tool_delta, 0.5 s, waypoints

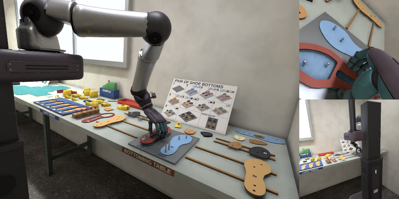R 61 349 761, 1 100 0, 83 -1 -56, 49, tips 15 13 124, 21 78 125, 4 76 125, -12 75 122, -28 73 109. Base. Camera 378, 2 23 97, 100 -7 0

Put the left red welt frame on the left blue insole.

R500500505500499500485t500503500i500498500m500499500r500499500l500500500 B500500500
